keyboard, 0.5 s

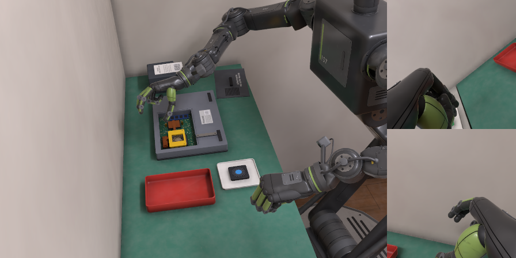R -189 812 1186, -37 76 -54, -91 -42 3, 66, tips 15 7 124, 24 87 126, 6 87 125, -10 40 66, -21 39 60. L 94 792 744, -42 91 2, 91 42 -2, 0, tips 22 -44 81, 17 -48 125, 6 -44 74, -10 -40 66, -22 -39 60. Base. Camera 1769, -5 60 80, 100 8 0

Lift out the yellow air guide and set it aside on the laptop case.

R> d36 f44 w22 i24 e1 l16
